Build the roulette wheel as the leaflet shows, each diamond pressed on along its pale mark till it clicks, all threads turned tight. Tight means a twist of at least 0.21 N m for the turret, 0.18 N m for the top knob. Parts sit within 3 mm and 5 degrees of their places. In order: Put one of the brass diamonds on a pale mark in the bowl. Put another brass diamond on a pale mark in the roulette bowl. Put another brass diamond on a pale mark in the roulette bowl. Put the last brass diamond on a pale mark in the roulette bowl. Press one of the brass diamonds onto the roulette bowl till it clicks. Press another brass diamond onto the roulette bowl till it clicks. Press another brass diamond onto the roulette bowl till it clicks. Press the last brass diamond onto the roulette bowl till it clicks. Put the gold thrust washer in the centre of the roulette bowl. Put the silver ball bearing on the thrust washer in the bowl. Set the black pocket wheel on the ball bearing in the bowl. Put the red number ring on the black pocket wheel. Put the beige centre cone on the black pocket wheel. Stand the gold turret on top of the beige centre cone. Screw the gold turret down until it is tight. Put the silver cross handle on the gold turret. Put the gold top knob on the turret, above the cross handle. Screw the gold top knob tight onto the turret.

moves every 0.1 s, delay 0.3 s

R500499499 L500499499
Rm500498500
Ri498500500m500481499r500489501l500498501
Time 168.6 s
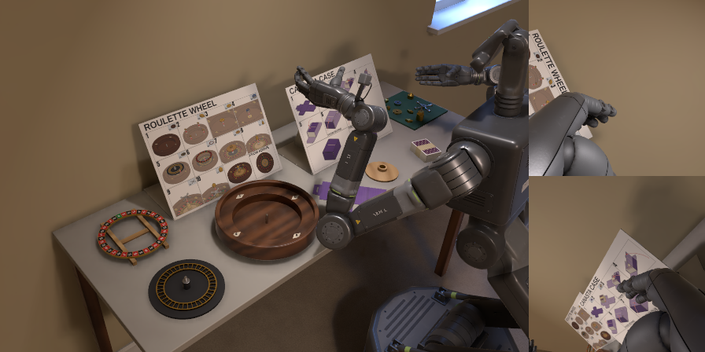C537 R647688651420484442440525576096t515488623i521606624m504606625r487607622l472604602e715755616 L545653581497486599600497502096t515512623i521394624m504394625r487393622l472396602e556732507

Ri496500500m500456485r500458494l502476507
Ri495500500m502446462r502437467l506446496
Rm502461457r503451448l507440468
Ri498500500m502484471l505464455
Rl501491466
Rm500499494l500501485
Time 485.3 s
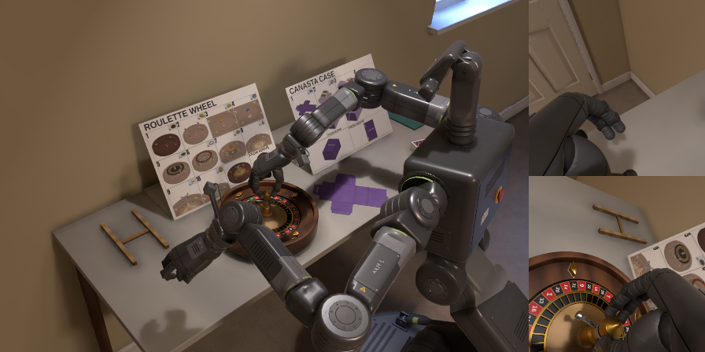C537 R509725535500600500400500495018t516530624i524562625m506564625r490543556l478542551e585676599 L461720460478592534585500553044t515483624i524424625m506424625r490460566l479462559e543690397

hold
Rt500505499i499497499m500497499
Rt501500500i500499500m500499500
Rt500499500i500501500m500501500
Rt500499500i500502500m500502500
Rt500498500i500502500m500503500
Rt500497500i500503500m500503500
Rt500494500i500509500m500506500r500498504l500499501
Ri500507500l501498505
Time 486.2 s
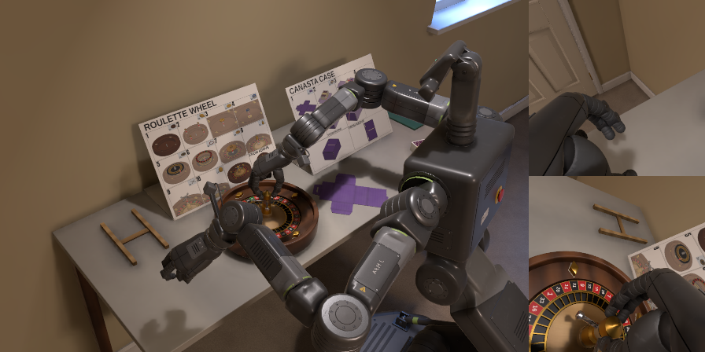C537 R509726535500600500400500495022t516528624i524564626m506565625r490543556l478542551e585676599 L461720460478592534585500553044t515483624i524424625m506424625r490460566l479462559e543690397

Rr500498507l500499504
Rl500499503
R501498500r500500503l500500502
Rr500500502
R501493501r500500502l501500502
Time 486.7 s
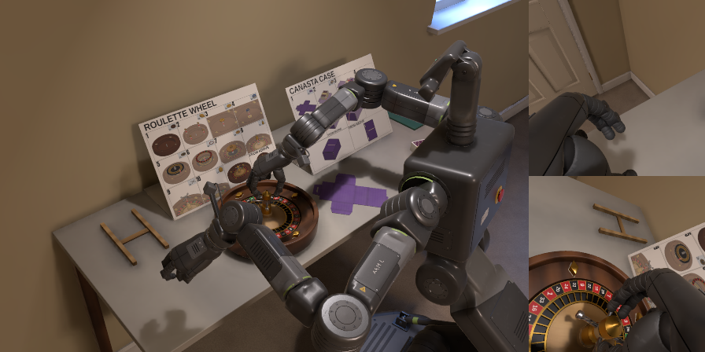C537 R509726535500600500400500495035t516522624i524572626m506572625r490541562l478540555e585676599 L461720460478592534585500553044t515483624i524424625m506424625r490460566l479462559e543690397

R501487502r500500502
R501482507t499500500l501500502
R501483514
R501485519l500500501
R501489518
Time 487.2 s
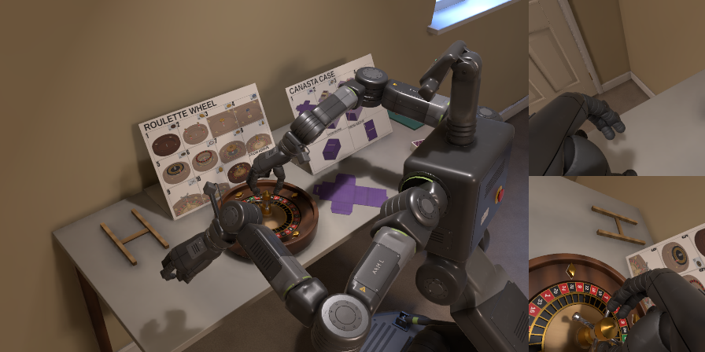C537 R509723536500600500400500495035t515521624i524572626m506572625r490541565l479539558e585675599 L461720460478592534585500553044t515483624i524424625m506424625r490460566l479462559e543690397

R501493512
R501497506
hold
hold
hold
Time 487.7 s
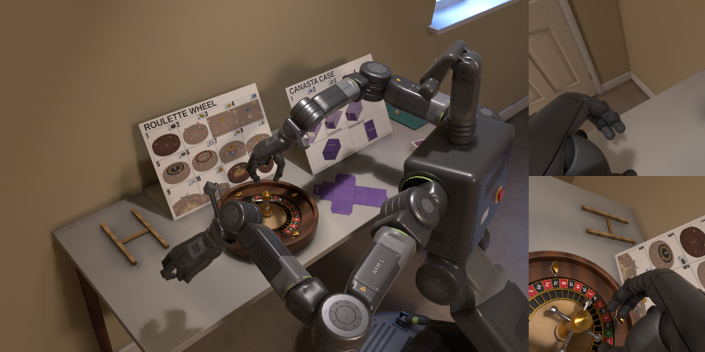C537 R509717543500600500400500495035t515521624i524572626m506572625r490541566l478539559e588672603 L461720460478592534585500553044t515483624i524424625m506424625r490460566l479462559e543690397

hold
Rt501500500i499501500
Rt515505501i500510500m500505502r500499501
Rt540526492i502535496m500522504r500498515l501499506
Rt550546477i503558482m499556495r497523547l497507530
Rt534560461i502551477m498569479r493575547l487542544
Rt499559457i500529481m498552474r493603510l479575522
Ri500511490l485572493
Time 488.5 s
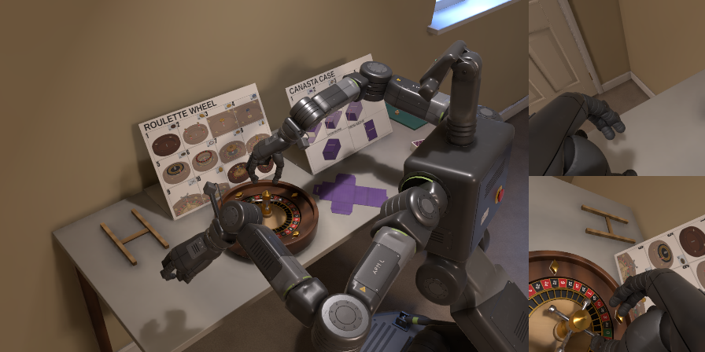C537 R509718543500600500400500495040t534529624i525587626m507580628r490539570l479539561e588672603 L461720460478592534585500553044t515483624i524424625m506424625r490460566l479462559e543690397

Rt490517486i500508492l495540482
Rt495505497m500503497r500508492l501511492
R503499501500499500500t498501500l501504496 L502498502t500498500i500502500m500502500
R510502506500497499500 L507498510499501500500t500494500i499503500m500503500l500499500
R519505512501494498500 L514497521497502499500t500499500i500502500m500501500
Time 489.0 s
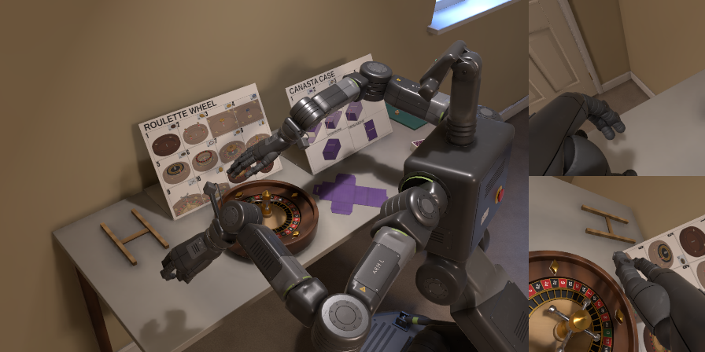C537 R509718543500600500400500495028t558603575i527640600m505652604r482642600l459618589e588672603 L461720460478592534585500553044t515483624i524424625m506424625r490460566l479462559e543690397

R532509519501490496500m500500499l500501499 L523495534495503498500
R542512523501486495500 L529494544494504497500
R550515520501484494500m500500499 L532494550493504497500
R554516513501484494500m500500501 L533495552492505497500
R553521507501484494500m500500501 L533495552492505496500e467464537
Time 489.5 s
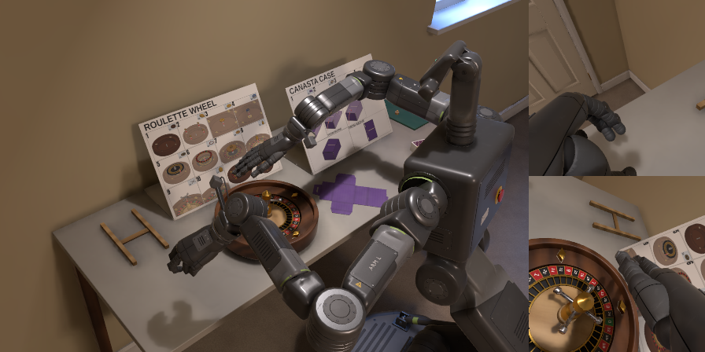C537 R515720547502600501401503487030t556604575i527643597m505654602r482644598l460623585e592673609 L465720467480593531586501551039t515480624i524426625m506426625r490460566l478461559e539686399

R550527504502483494500 L534495552493505496500e468461543
R541534504502484494500 L534494552493505496500
R531535505502487495500m500500499 L534494553492505496500
R518531505501491497500m500500499 L533495553492505496500
R509523503501495498500m500499500 L533495553493505496500e482468565
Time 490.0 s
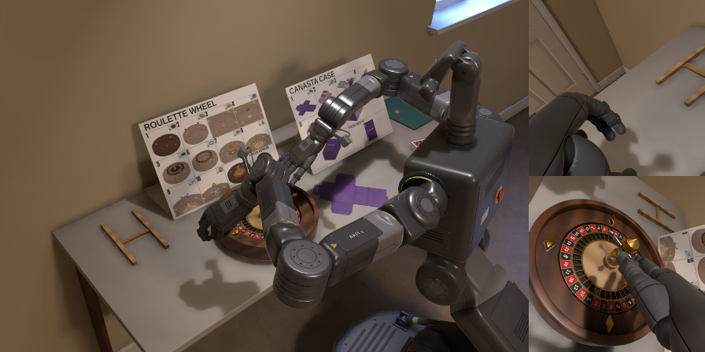C537 R540730553511599505408512462029t556604575i527643597m505653603r482644598l460623585e607679622 L481718491488597521589502545040t515481624i524426625m506425625r490460566l478461559e524670415

R504513500m500499500 L534495553493505496500
Rm500504495 L534494552493505496500
L532495549493505497500
L529496545494505497500
L522502533495504498500
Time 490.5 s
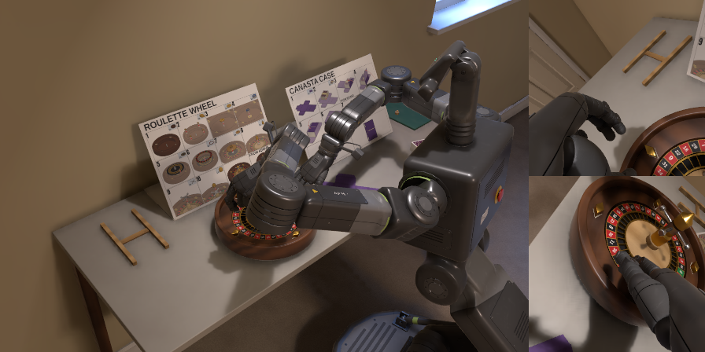C537 R548743555515598509416518449027t556604575i527643597m505648608r482644598l460623585e610685625 L497716516495599509593501537040t515481624i524426625m506425625r490460566l478461559e513654445

L513506519
L506506507
hold
hold
hold
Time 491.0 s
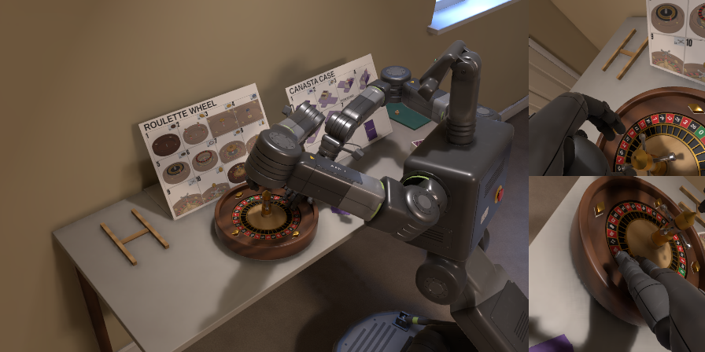C537 R548743555515598509416518450028t556604575i527643597m505650606r482644598l460623585e610685625 L509716535499600499595501531040t515481624i524426625m506425625r490460566l478461559e512649469

hold
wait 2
R500500500 L502498499
hold
hold
R501499499
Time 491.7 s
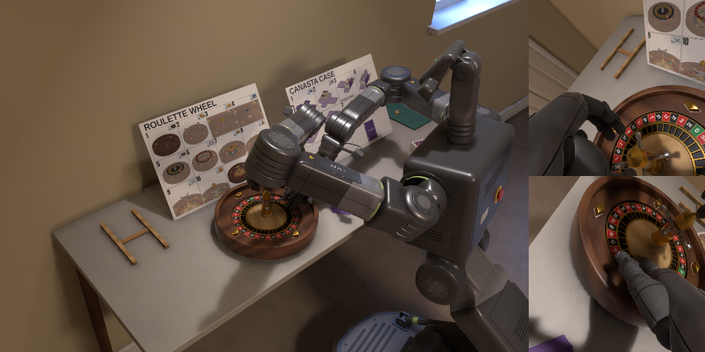C537 R548743555515598509415518450028t556604575i527643597m505650606r482644598l460623585e610685625 L509717535499600500595501531040t515481624i524426625m506425625r490460566l478461559e512650470

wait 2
L501499500500492500500e502497508
L501499500500481500500e507489518
L501499500500464500500e512483530
L501499500500449500500e515483537
L501498500500440500500
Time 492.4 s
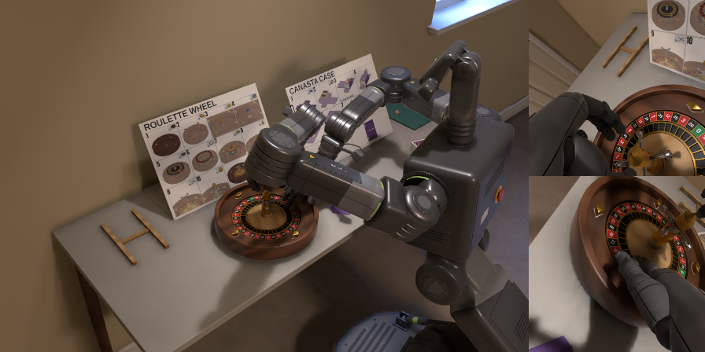C537 R548743555515598509415518450028t556604575i527643597m505650606r482644598l460623585e610685625 L509717535500600500593500537040t515481624i524426625m506425625r490460566l478461559e512649471

L501498500500439500500e505505530
L501499499500439500500
L501499499500439500500
L501499499500438500500e496512507
L501499499500439500500
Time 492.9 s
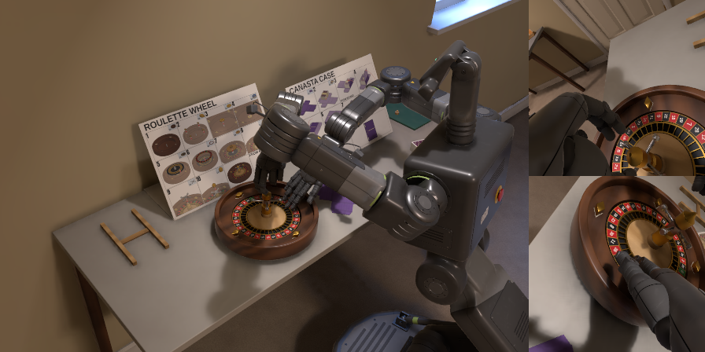C537 R548743555515598509415518450028t556604575i527643597m505650606r482644598l460623585e610686625 L509717535500600500531500595040t515481624i524426625m506425625r490460566l478461559e517645485

L501499499500438501500
L501499499500438501500
L501499499500439500500
L501499499500439500500
L501499499501438500500e490507454
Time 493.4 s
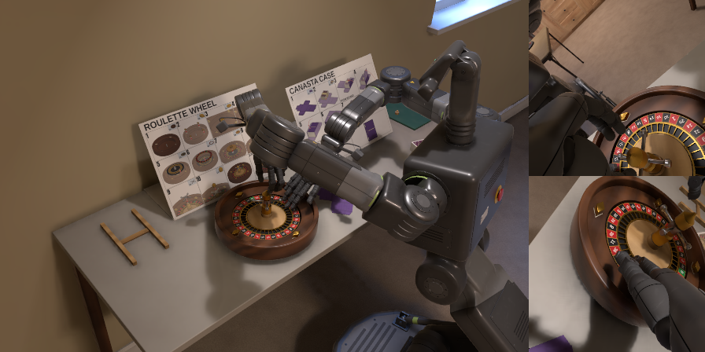C537 R548743555515598509415518450028t556604575i527643597m505650606r482644598l460623585e610685625 L509717535499600500434500575040t515481624i524426625m506425625r490460566l478461559e515650487

L501499499501438501500e493506446
L501499499501439501500e496508442
L502498499500439501500e501507441
L502498500501438500500e505507442
L502498500501440501500e510502446
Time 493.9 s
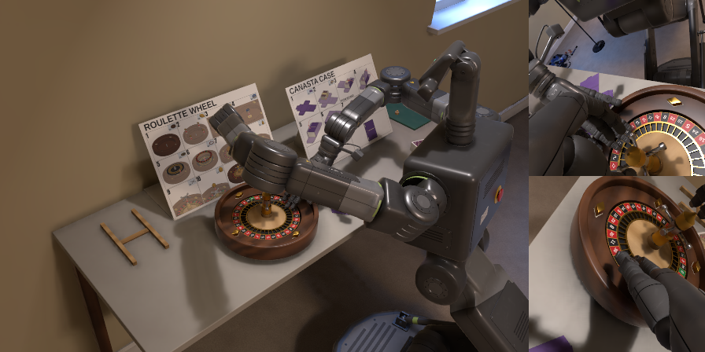C537 R548743555515598509415518450028t556604575i527643597m505650606r482644598l460623585e610686625 L509717535499600499402499482040t515481624i524426625m506425625r490460566l478461559e511653468

L502498500501448501500e510502458
L502498500501459501500
L502499501501476500500
hold
L502499501500498500500
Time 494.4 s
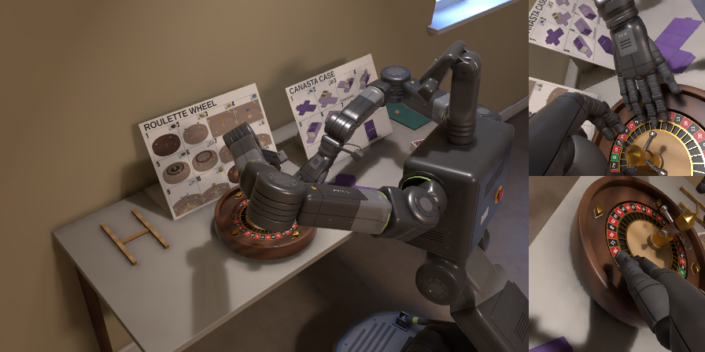C537 R548743555515598509415518450028t556604575i527643597m505650606r482644598l460623585e610685625 L509717535500600499458499409040t515481624i524426625m506425625r490460566l478461559e514654442

hold
hold
hold
L501506500t500498500i500501500m500501500
L501512500500501500500t501491499i499505499m500504499r500500499l501500499
L501516500t500497500i500502500m500501500r501500500l501500500
